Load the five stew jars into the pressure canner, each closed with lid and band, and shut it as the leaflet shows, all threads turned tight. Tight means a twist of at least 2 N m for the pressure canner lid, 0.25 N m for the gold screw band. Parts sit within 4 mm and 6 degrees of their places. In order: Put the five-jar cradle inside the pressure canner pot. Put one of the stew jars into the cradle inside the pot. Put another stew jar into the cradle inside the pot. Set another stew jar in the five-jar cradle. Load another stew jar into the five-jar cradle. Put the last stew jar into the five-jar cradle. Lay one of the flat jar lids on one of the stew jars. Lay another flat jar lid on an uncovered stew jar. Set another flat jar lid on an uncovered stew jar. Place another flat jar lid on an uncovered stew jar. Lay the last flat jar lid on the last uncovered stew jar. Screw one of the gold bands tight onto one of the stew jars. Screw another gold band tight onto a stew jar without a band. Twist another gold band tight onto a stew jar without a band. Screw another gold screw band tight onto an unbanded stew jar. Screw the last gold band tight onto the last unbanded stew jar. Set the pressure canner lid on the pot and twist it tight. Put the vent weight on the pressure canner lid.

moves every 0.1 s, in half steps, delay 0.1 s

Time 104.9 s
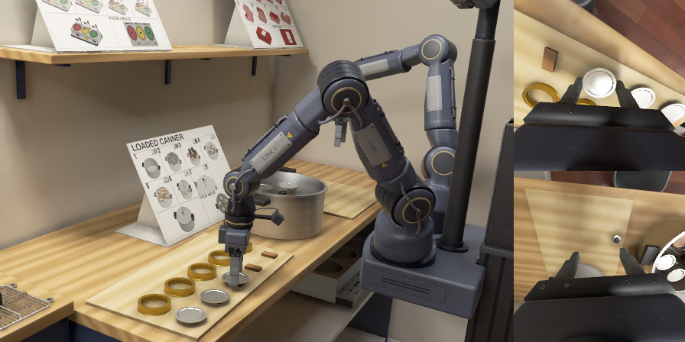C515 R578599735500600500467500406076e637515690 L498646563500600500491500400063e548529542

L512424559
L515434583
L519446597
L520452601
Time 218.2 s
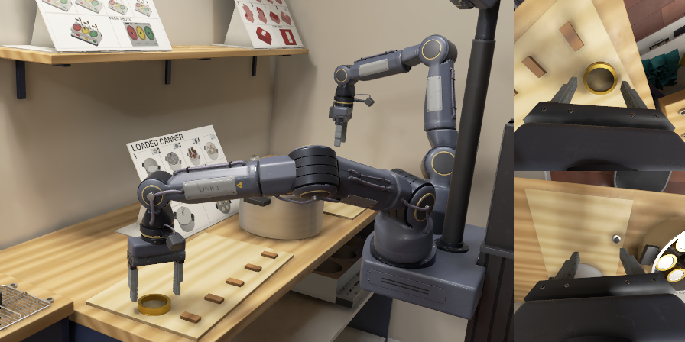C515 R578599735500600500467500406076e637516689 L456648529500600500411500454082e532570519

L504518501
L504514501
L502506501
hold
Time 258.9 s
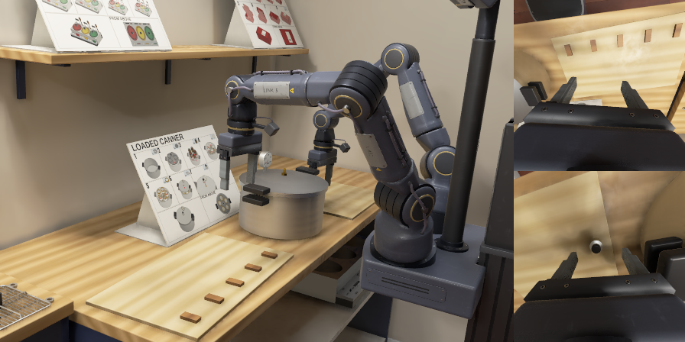C515 R563637721501600499437500422084e608523690 L495599587500600500436500423084e553530534

R504512501 L503498499
R502504501500498500500
R502500501
hold
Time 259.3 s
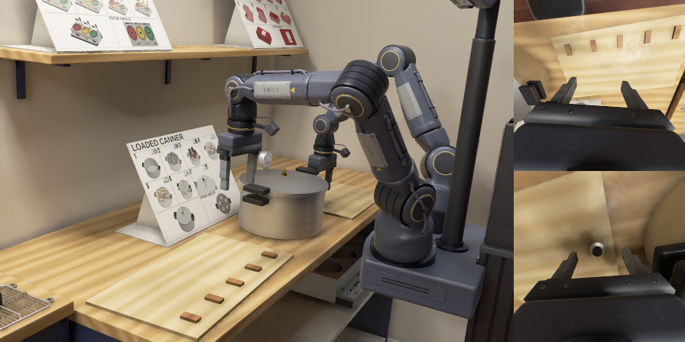C515 R563639721501600499438500421084e608524690 L495599587500600500437500423084e553530534

hold
hold
R505508504499500502468
R506520506
R504532506500500500500
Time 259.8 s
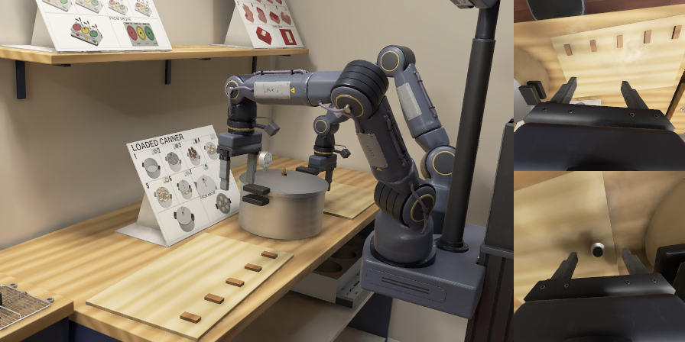C515 R564642722500600499438499421080e607525692 L495599587500600500437500423084e553530534

R503536503
R502532501
R503524499
R503516499
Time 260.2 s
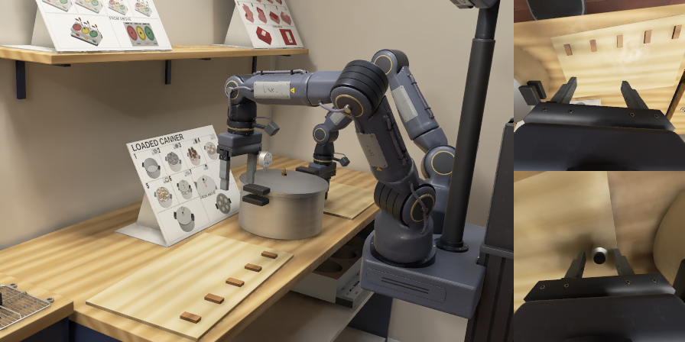C515 R564648722500600499438500421052e603528694 L495599587500600500437500423084e553530534

R502512501
hold
hold
hold
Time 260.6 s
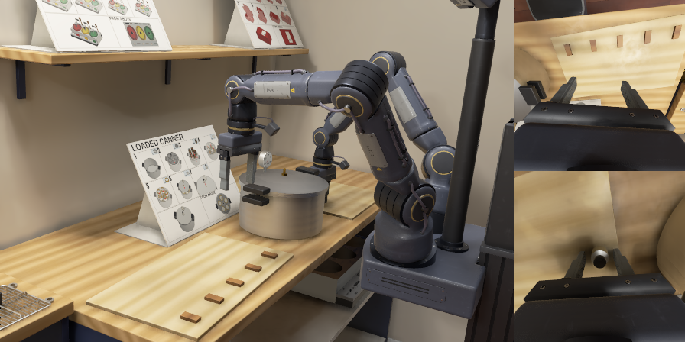C515 R564650722500600499438500421052e602529694 L495599587500600500437500423084e553530534

hold
hold
R503498499500500500467
hold
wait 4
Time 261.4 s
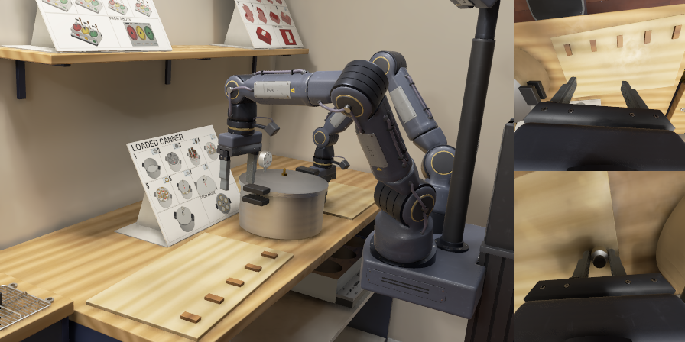C515 R564650722500600499438500421031e602528694 L495599587500600500437500423084e553530534

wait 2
R502490501
R502472501
R500444500
R502416501
